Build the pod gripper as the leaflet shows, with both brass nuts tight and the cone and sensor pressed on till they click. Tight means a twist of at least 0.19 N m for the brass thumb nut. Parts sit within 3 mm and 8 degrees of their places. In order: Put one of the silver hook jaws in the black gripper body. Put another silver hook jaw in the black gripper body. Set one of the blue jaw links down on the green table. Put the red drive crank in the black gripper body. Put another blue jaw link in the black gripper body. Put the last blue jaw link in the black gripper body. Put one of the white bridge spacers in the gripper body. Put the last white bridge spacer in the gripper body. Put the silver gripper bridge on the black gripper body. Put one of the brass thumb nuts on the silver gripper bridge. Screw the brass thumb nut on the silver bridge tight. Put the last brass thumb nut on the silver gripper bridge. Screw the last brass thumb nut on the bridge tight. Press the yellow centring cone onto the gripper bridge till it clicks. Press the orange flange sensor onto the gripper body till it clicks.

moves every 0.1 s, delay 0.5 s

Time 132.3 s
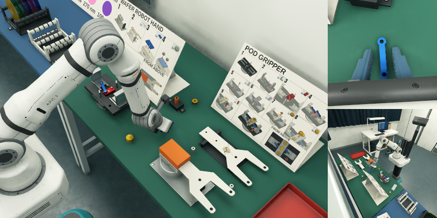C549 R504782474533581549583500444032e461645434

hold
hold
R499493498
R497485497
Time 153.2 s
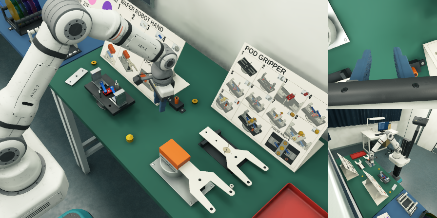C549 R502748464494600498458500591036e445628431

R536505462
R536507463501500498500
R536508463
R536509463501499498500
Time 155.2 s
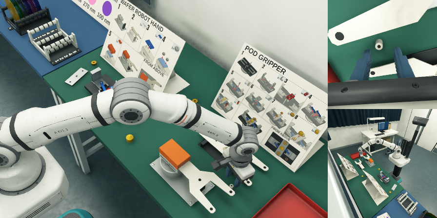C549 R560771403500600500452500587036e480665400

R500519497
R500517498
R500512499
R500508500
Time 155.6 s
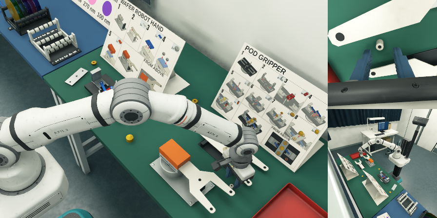C549 R560773402500600500452500587036e481667400

R500504500
hold
hold
R500500500500500500464
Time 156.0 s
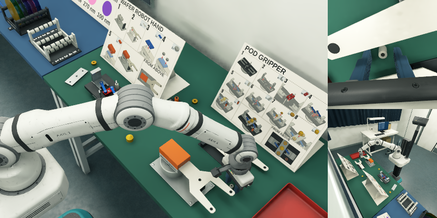C549 R560780402500600500452500587036e482672400

hold
hold
hold
hold
hold
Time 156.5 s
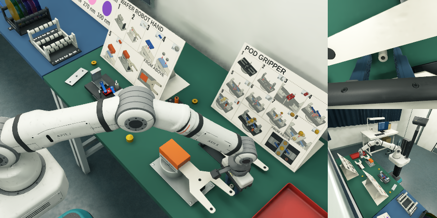C549 R561781402500600500452500587036e483672400

hold
hold
R500491500
R499481500
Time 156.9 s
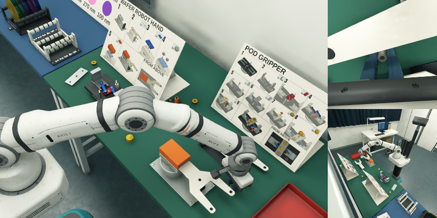C549 R561781402500600500452500587014e483672400

R497470502500501499500
R493465506500502499500
R485462513500504499500
R476464519500505500500
R469469525500505500500
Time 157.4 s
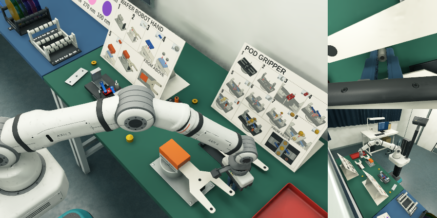C549 R561778402500600500452500587013e482670400

R466474527500504501500
R464479530500504502500
R462482531500504502500
R460484532500504502500
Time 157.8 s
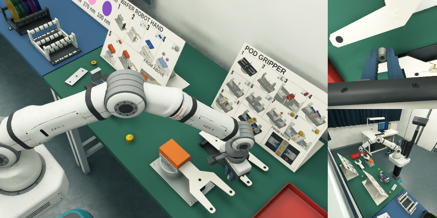C549 R554763407502600500456501590013e475654402

R459486532500503502500
R459489532500503502500
R458491533
R458492533499501501500
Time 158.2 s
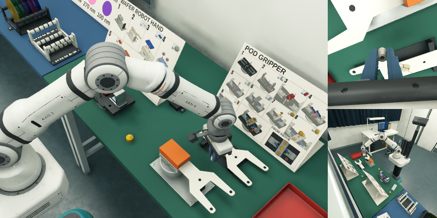C549 R539753419501600500462500592013e464640408

R458492533499501501500
R459494533
R459495533500500501500
R458496533
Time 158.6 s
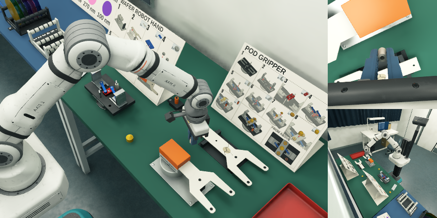C549 R522748433499600500466500594013e454630415

R458497533500499501500
R459498533500498500500
R459499534
R459500534500498500500
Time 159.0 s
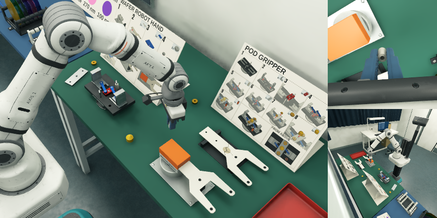C549 R504746448498600499467500594013e443623422

R459500533501497500500
R459501533501497500500
R459502534501498499500
R459503534501497499500
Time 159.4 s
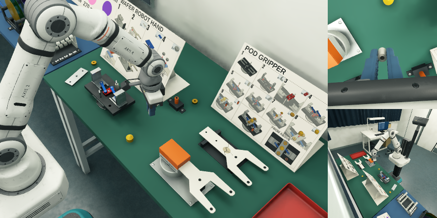C549 R486745463498600499465501594013e433619428

R460504533501497499500
R461506532501497500500
R461508532501498500500
R462510533502498500500
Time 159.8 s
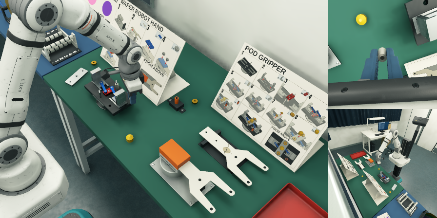C549 R468746477499600499461501592013e425618434

R463513531
R470515523
R480516516500500500500
R490514508499500501500
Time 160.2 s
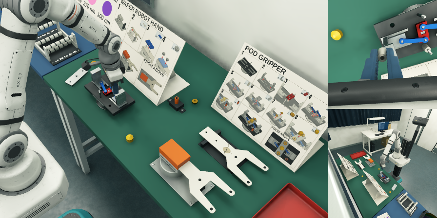C549 R451748492501600500458500591013e417618442

R496510504
R499505501
hold
hold
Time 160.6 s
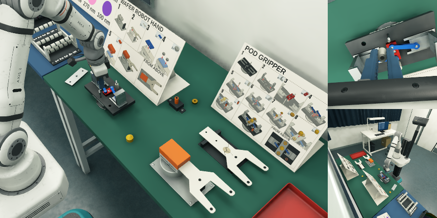C549 R438754502501600501457499590013e413622451

R500501499
R500503500
R500504500
R500504500501500499500
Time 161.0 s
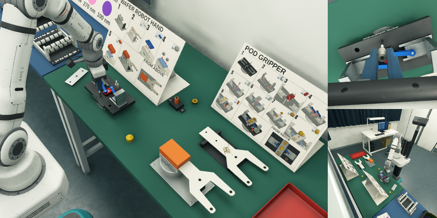C549 R437757503500600500457499590013e413624453

R500503500
R500502500
R500502500
R500502500
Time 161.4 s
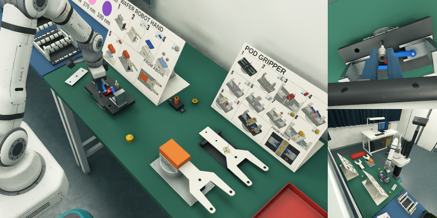C549 R437758503500600500457499590013e414624454

R500502500
R500502500
R500503500
R500504500
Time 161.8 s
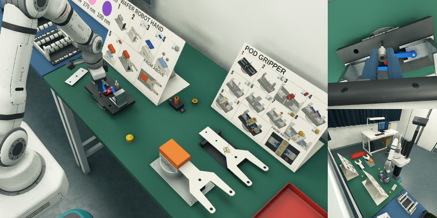C549 R437759503501600501457499590013e414625454

R499504500
R500505500
R500504500
R500503500
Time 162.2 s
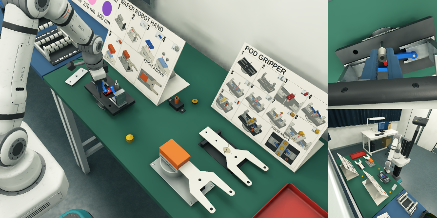C549 R437760503501600501457499590013e414625455

R500502500
R500502500
R500504500
R500506500
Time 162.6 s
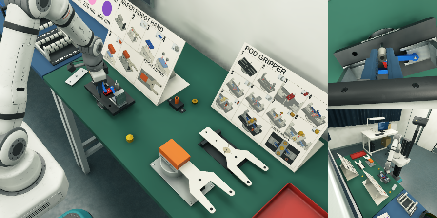C549 R437762503501600501457499590013e415627456

R500506500
R499505500
R499505500
R500505500
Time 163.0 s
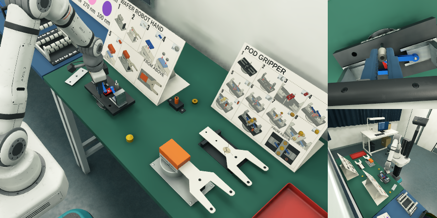C549 R437763503501600501457499590013e415627456

R500505500
R500505500
R500505500
R500505500
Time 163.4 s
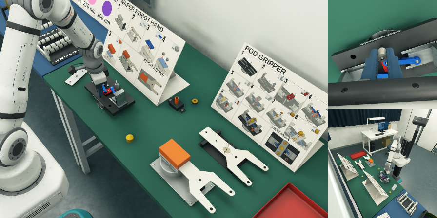C549 R437766503501600501457499590013e415628458

R499506500
R499506500
R500505500
R500503500
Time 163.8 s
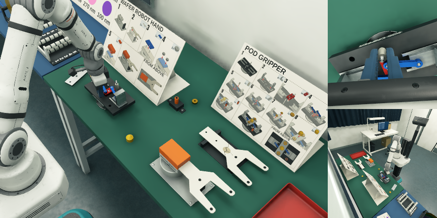C549 R437768503501600501457499590013e416630459

R500502500
hold
hold
R500500500
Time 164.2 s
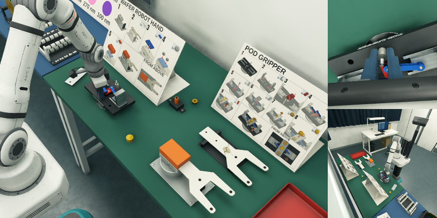C549 R437770503501600501457499590013e417631461

hold
hold
hold
R500500500500500500510
R500500500500500500508
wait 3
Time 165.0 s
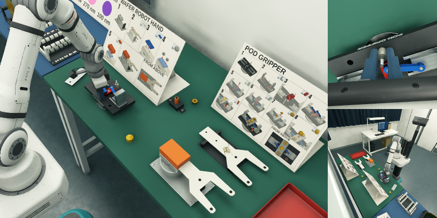C549 R437770503501600501457499590013e417631461

hold
hold
hold
R500491500
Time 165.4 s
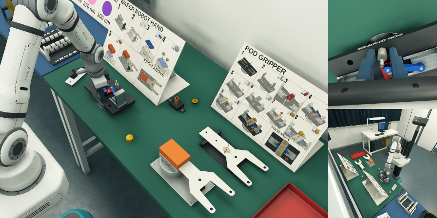C549 R437771503501600501457499590021e417631461

R500482500
R500471499
R499465500500501500540
R498467502503505501540
R497474504505510501540
R496483506506514502540
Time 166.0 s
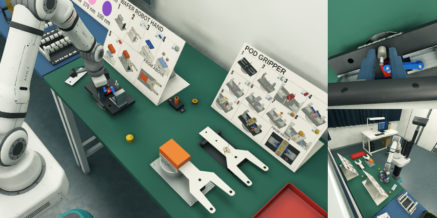C549 R437767503501600501457499590021e416629459

R494490509507517502500
R493495509507518503500
R492497509506517503500
R492497509506517503500
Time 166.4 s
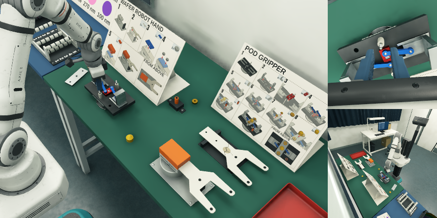C549 R436754504500600505464495593035e412621450

R492498509506518503500
R492498509506518504500
R491499510506517504500
R491499510506517504500
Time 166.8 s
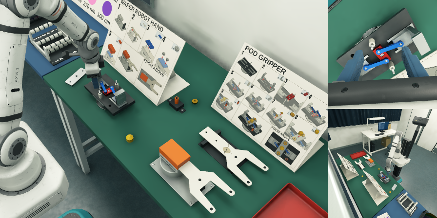C549 R433750508499599515488485598066e410619447

R491499510505518504500
R491499510505518504500
R491499511505518504500
R491500511505518504500
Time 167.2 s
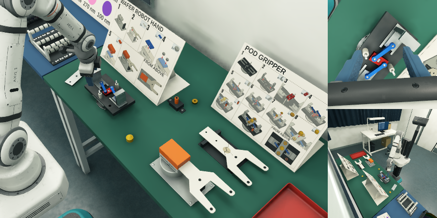C549 R430750512498597525515476596066e408618447

R491500510505518504500
R491501510505517504500
R491501511505517503500
R490501511504518503500
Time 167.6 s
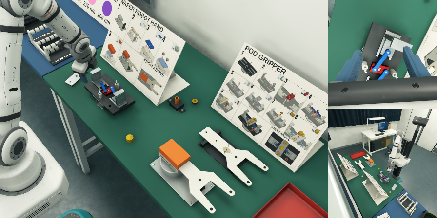C549 R426749516500595532541471586066e406618447

R490501511504518504500
R490501511504518504500
R491502511505518505500
R491502511505517504500
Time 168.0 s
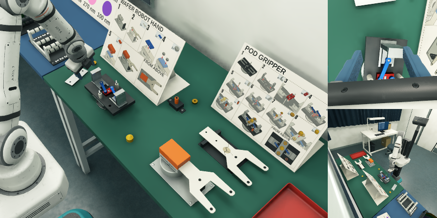C549 R422750521504592539564468570066e404619449

R491502511505517504500
R490503510505517505500
R490503510506517506500
R490504511507516506500
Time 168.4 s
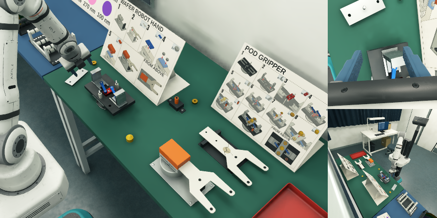C549 R418751525509590543582469548066e400620452

R490504511507516506500
R490505511506517506500
R491506511506517506500
R491507511506517506500
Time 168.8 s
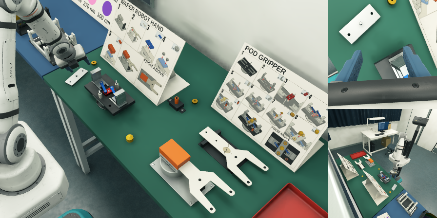C549 R414752530514588546594473523066e397622455

R491508510506517506500
R491509510506517505500
R491511510505517505500
R491514509505518505500
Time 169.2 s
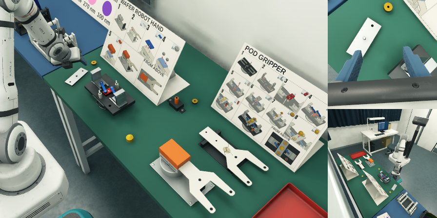C549 R410754535518584551598481497066e394624459

R491517509505518505500
R493519507504515504500
R495520506502512503500
R497519503501508502500
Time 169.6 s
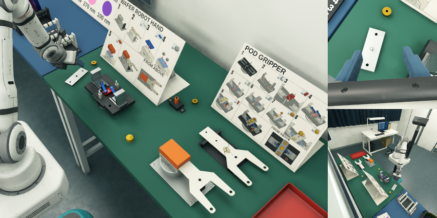C549 R406759539524582553595491471066e390629464

R498515501500505501500
R500509499
hold
hold
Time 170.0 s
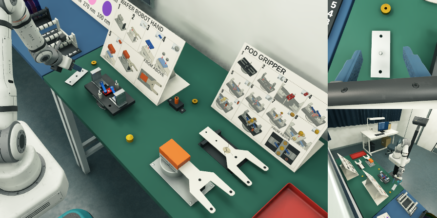C549 R403767542530581551587499450066e385636472

hold
R500505503
R502511506
R503517507
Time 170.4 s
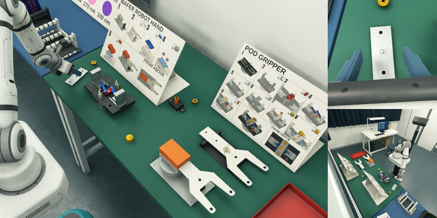C549 R402771542532581549584500446066e385639474

R504518507
R503516505
R501512502
R500507501
R500504500
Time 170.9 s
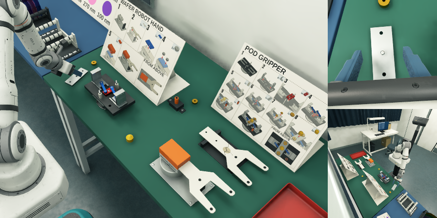C549 R403774544532581549584500446066e385643477

hold
hold
hold
R499500500500500499460
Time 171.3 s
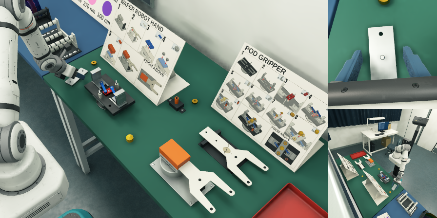C549 R404781546532581549584500446066e386648481

R500500500500500499460
R500500500500500500460
R500499500500500501460
R500499500500500500460
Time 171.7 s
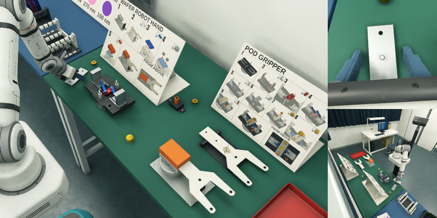C549 R404781546532581550584500446066e386648481

R500500500500500500490
R500500500500500500490
R500499499500500500490
hold
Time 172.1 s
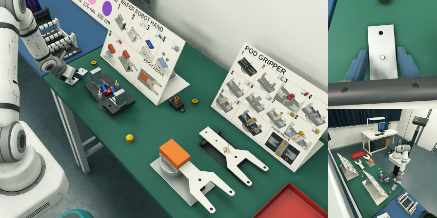C549 R404781546532581549584500446044e385648481

hold
R500500500
hold
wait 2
R499492499
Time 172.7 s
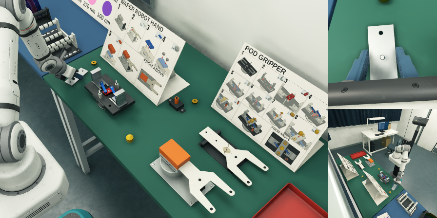C549 R404781546532581549584500446043e385648481

R498482497
R498472496501500500500
R500464496503500500500
R505457493504501500500
R511453490505502500500
R517455485505503500500
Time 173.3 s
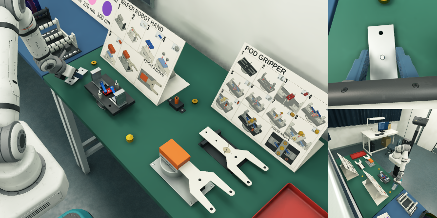C549 R404778545532581549584500446043e385645479

R523459481504504500500
R530466477502505499500
R534473474501506499500
R538481472500507500500
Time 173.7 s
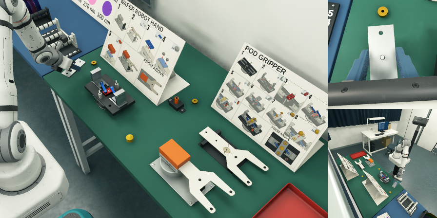C549 R406761542532578553584503445043e386632468

R540487471499508500500
R542494469498509500500
R542501469498510500500
R540511469496509500500
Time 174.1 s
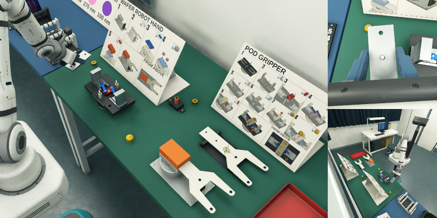C549 R418746533537576554580505440043e392621455

R535519472495508501500
R523526481495506501500
R511528491496503501500
R502523497
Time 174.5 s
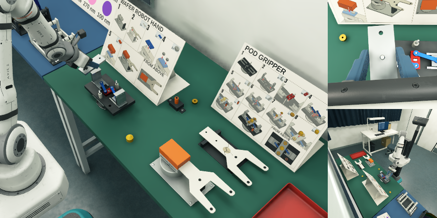C549 R435743520542577548571504430043e399617447

R500516499
R499507499
hold
hold
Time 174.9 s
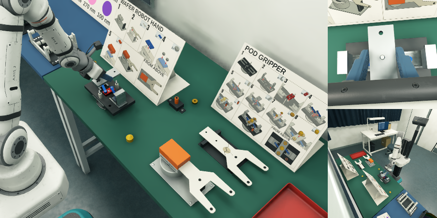C549 R446753511545581539565500424043e406621452

R500500500
hold
R500501499
R500502499
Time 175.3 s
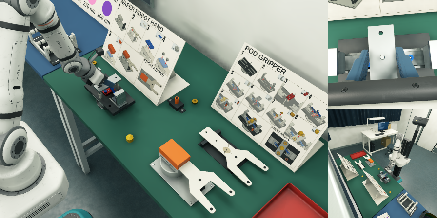C549 R446757511545581538565500424043e408624455

R499503499
R499503499
R499502499
R500502499
hold
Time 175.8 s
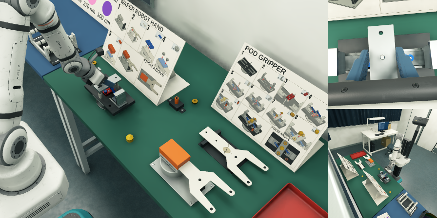C549 R446757511545581538565500424043e408624456

R500501500
R500501500
R500502500
R500503500
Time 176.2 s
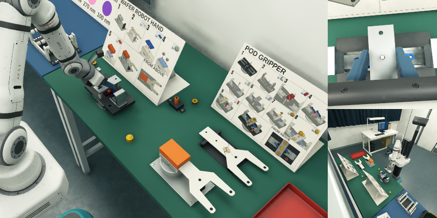C549 R446759511545581539565500424043e408625457

R500504500
R499505500
R500505499
R500503500
